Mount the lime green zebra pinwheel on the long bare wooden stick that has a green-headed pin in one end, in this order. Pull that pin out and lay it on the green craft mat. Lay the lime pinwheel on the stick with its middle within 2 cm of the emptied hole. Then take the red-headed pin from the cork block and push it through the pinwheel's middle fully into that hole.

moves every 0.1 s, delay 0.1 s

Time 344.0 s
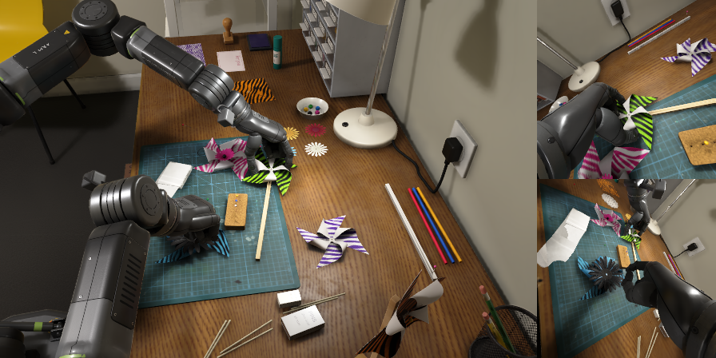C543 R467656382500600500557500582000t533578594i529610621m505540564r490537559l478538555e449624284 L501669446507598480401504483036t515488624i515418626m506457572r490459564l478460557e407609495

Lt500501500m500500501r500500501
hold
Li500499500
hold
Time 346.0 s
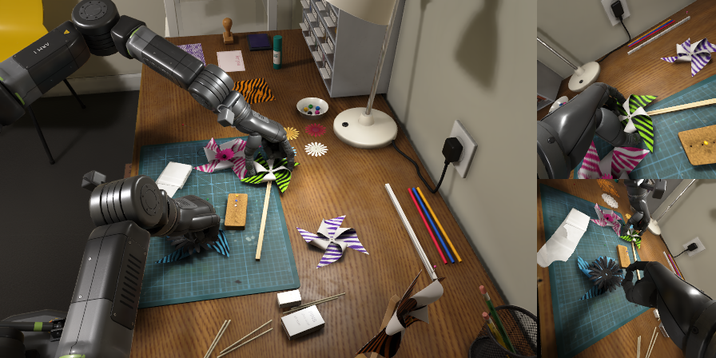C543 R467656382500600500557500582000t533578594i529610621m505540564r490537559l478538555e449624284 L501669446507598480401504483046t515495624i515412626m506457574r490460566l479461559e407609495

hold
hold
hold
hold
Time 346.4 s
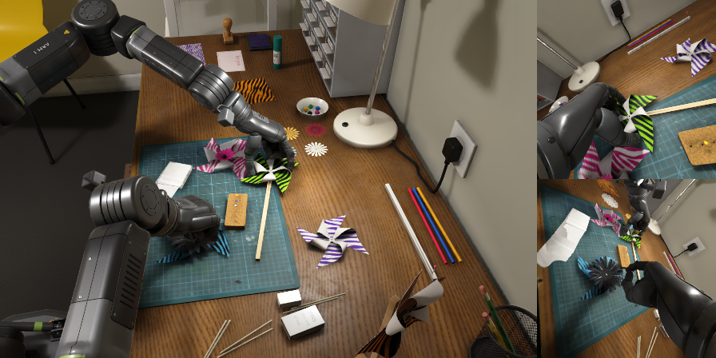C543 R467656382500600500557500582000t533578594i529610621m505540564r490537559l478538555e449624284 L501669446507598480401504483046t515495624i515412626m506457574r490460566l479461559e407609495

hold
hold
hold
hold
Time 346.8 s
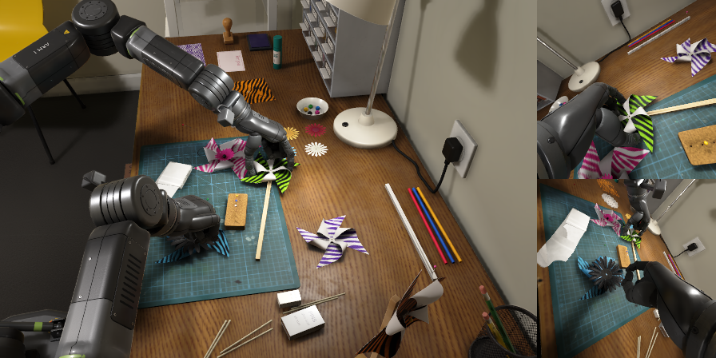C543 R467656382500600500557500582000t533578594i529610621m505540564r490537559l478538555e449624284 L501669446507598480401504483046t515495624i515412626m506457574r490460566l479461559e407609495

L498494501t500502500i500498500
L498490502
L498485503i500498500
L498484503
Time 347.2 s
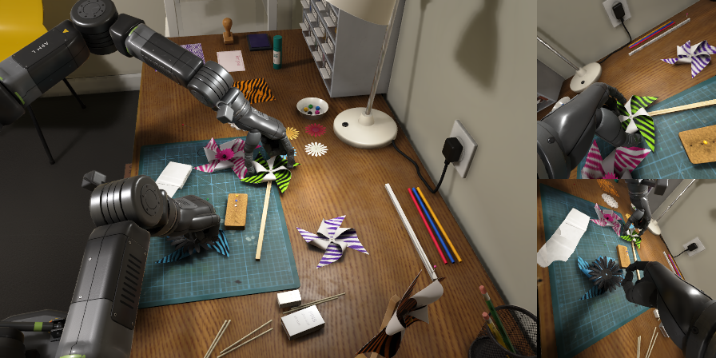C543 R467656382500600500557500582000t533578594i529610621m505540564r490537559l478538555e449624284 L500667447507598480402504483048t515496624i515410626m506457574r490460566l479461559e406609495

L497482504502499501500
L496482505505498502500
L495480506509496503500
L494479507513494505500
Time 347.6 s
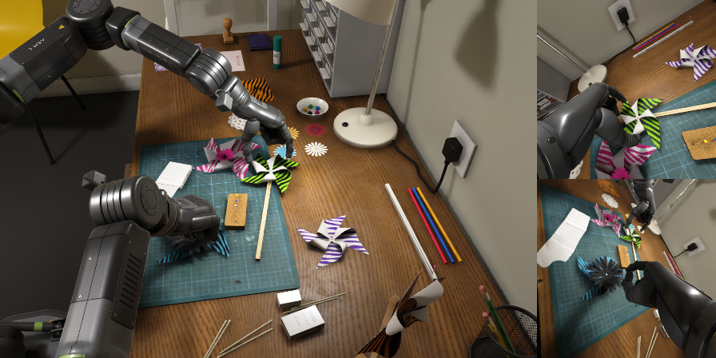C543 R467656382500600500557500582000t533578594i529610621m505540564r490537559l478538555e449624284 L499660449506599484402503481049t515497624i515409626m506457574r490460566l479461559e405606495

L494480507513494505500
L495484505510495504500e506483485
L497491503506497502500
hold
